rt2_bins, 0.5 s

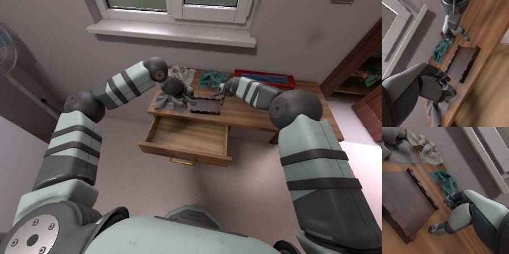R 707 -44 868, 7 2 -100, 98 20 8, 62, tips 13 2 105, 18 76 105, 3 77 105, -11 77 102. L 591 110 917, 0 0 -100, -97 26 0, 22, tips 12 -22 105, 18 -57 105, 4 -57 106, -10 -57 102. Base. Head 10 55. Camera 124 14 1411, 56 10 -82, 17 -98 0

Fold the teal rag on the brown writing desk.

0 129 128 127 128 128 128 58 128 128 128 128 128 128 128 128 128 128 128 128 129 128 127 128 128 128 186 128 128 128 128 128 128 128 128 128 128 128 128 187 130 128 128 128
